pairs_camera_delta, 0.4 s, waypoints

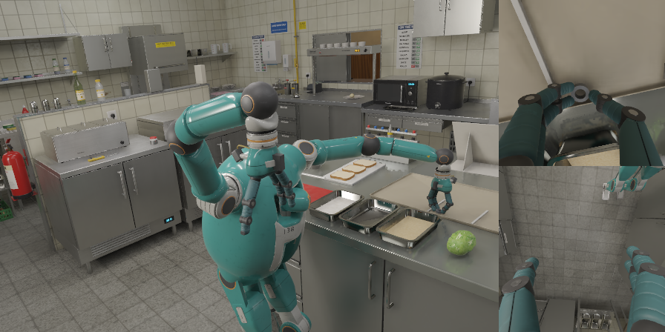R 38 97 800, 8 95 32, 63 -30 72, 126, tips 0 -75 146, 12 74 147, -12 74 147. L 817 184 1642, 8 95 31, 37 26 -89, 20, tips 0 19 145, 12 -19 146, -12 -18 146. Base. Camera 792, -9 -94 -32

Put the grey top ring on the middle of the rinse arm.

R: position x=-1 y=-1 z=+0 rotation rx=-0.1 ry=-0.1 rz=+0.1 | L: position x=-17 y=-72 z=-34 rotation rx=+0.3 ry=+0.6 rz=+0.2 grip=-15 thumb thumb_x=+0 thumb_y=-5 thumb_z=-2 index index_x=+0 index_y=+3 index_z=-1 middle middle_x=+0 middle_y=+3 middle_z=-1 | base forward=+0 left=+0 turn_left=+0.0
